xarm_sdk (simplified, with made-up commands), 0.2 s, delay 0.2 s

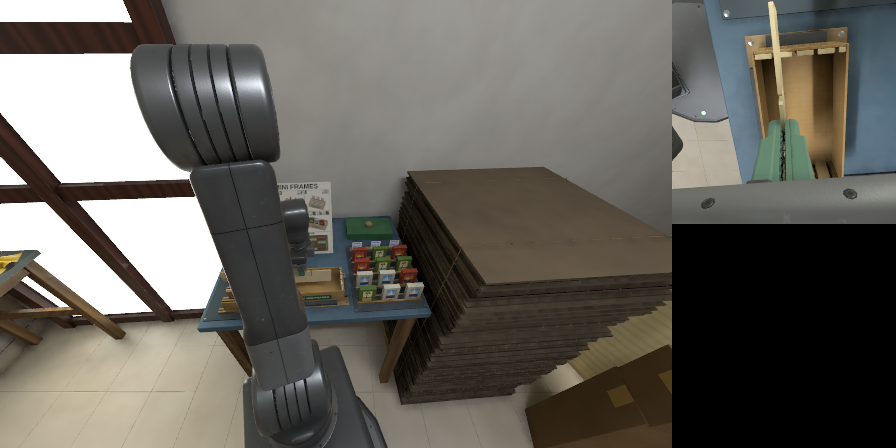R 378 -83 963, 0 1 -100, 96 -27 0, 2. Base. Camera -89 -30 1530, 73 -26 -63, -34 -94 0
arm.set_servo_cartesian([377.7, -83.3, 963.2, -180.0, -0.6, 74.1])
arm.set_gripper_position(15)
base.move(0.0, 0.0, 0.0)

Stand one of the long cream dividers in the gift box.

arm.set_servo_cartesian([361.0, -117.7, 951.7, -180.0, -0.1, 74.1])
arm.set_gripper_position(0)
